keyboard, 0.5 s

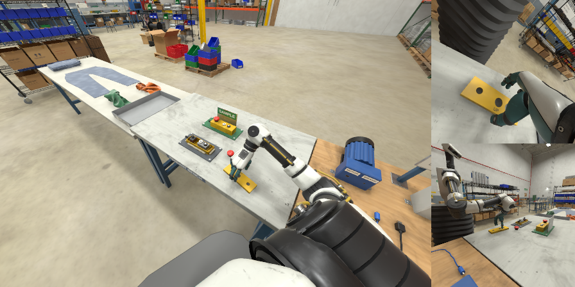R 121 602 390, 0 100 0, -74 0 -67, 76, tips 15 1 124, 24 92 125, 6 92 125, -10 40 66, -21 39 60. Base. Head -30 45. Camera 648, 0 71 70, 100 0 0

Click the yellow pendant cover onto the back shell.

> a2 f20 x13 thumb 0 6 0 index 0 -4 0 middle 0 -3 -1 ring 0 0 -1 little 0 0 1
